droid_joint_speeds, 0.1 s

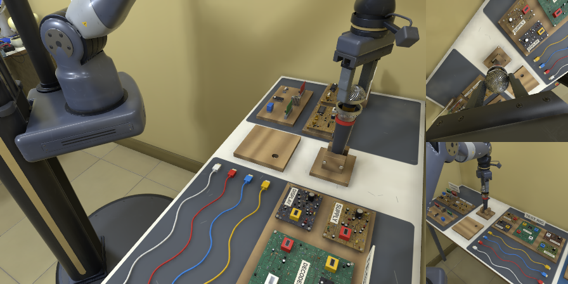R joints 34 60 41 0 79 -135, 579 -349 215, 0 0 -100, -98 -19 0, 52. Torso joints 527. Base. Camera 131 -755 515, 25 75 -61, 93 -35 -6

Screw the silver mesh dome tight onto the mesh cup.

[0.00, 0.02, 0.02, 0.00, -0.04, 0.00, 0.58, 0.000, 0.000, 0.000, 0.00]
